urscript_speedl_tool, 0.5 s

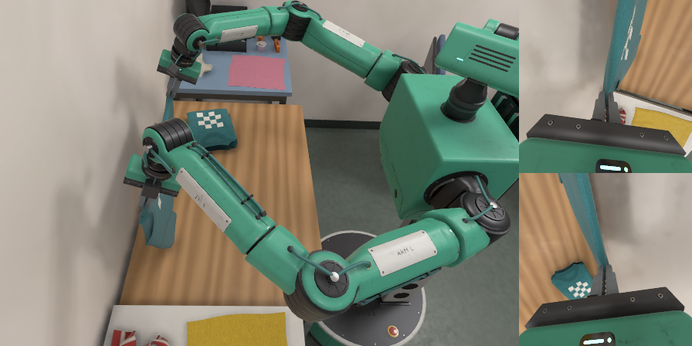R -231 648 856, -38 93 0, -93 -38 -1, 3. L -224 650 461, -38 93 -1, 93 38 0, 4. Base. Camera 999, 4 76 65, 100 -5 0

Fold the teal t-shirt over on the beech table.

speedl(in_tool([0.000, -0.096, 0.010, 0.00, 0.00, 0.00]), a=5) # right
rq_move(252) # right
speedl(in_tool([0.000, 0.098, 0.010, 0.00, 0.00, 0.00]), a=5) # left
rq_move(252) # left
set_base([0.000, 0.000, 0.000])
